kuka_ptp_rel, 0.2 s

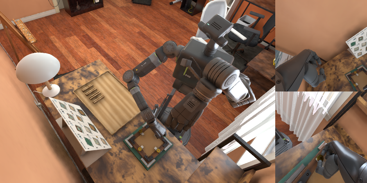R joints 49 30 -67 96 77 -63 -41, 395 -20 55, 0 0 -100, -6 100 0, 10, tips 18 29 106, 18 64 108, 7 44 69, -10 41 61, -22 40 56. L joints 121 -1 -56 33 65 -98 18, 580 35 621, 0 0 -100, -97 25 0, 6, tips 17 -32 106, 18 -62 108, 6 -43 74, -10 -41 66, -22 -39 59. Torso joints 320. Base. Camera 893 35 1145, -53 -27 -81, -56 82 8

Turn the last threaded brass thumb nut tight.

R: PTP_REL {A1 -7.33, A2 0.82, A3 4.75, A4 8.11, A5 -20.46, A6 0.60, A7 27.39}
R: GRIP(0.0)
R: SET_thumb({thumb_x -0.1, thumb_y 1.3, thumb_z -0.8})
R: SET_index({index_x 0.1, index_y -1.4, index_z -0.5})
R: SET_middle({middle_x 0.0, middle_y 0.0, middle_z -1.4})
L: PTP_REL {A1 -0.11, A2 0.08, A3 -0.01, A4 0.20, A5 0.00, A6 -0.01, A7 0.09}
L: GRIP(5.6)
